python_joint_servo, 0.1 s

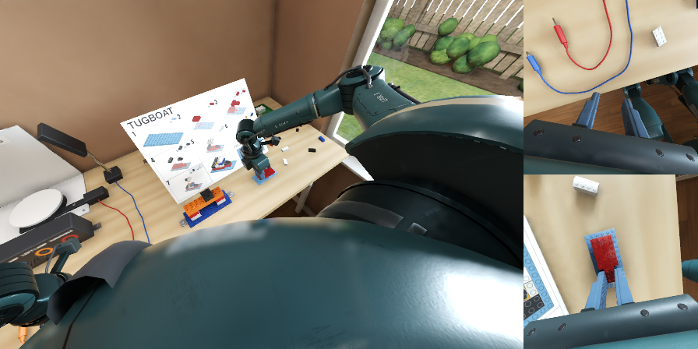R joints 75 50 -107 96 -103 74 141, 412 -284 803, -13 -12 -98, -99 2 12, 15. L joints 94 58 -125 133 70 -65 -133, 298 218 869, -1 -1 -100, -52 -85 1, 38. Torso joints 430. Base. Head -37 54. Camera 88 -45 1349, 47 -36 -80, -61 -79 0
right.servo_j([1.317, 0.870, -1.869, 1.682, -1.791, 1.284, 2.466])
right.gripper.move(0.015)
left.servo_j([1.639, 1.009, -2.177, 2.317, 1.217, -1.142, -2.318])
left.gripper.move(0.038)
torso.move(0.430)
base.move(0.000, 0.000, 0.000)
head.move(-0.653, 0.934)

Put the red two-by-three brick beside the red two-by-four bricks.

right.servo_j([1.305, 0.884, -1.866, 1.689, -1.805, 1.251, 2.465])
right.gripper.move(0.000)
left.servo_j([1.638, 1.007, -2.177, 2.315, 1.218, -1.142, -2.318])
base.move(0.000, 0.000, 0.001)
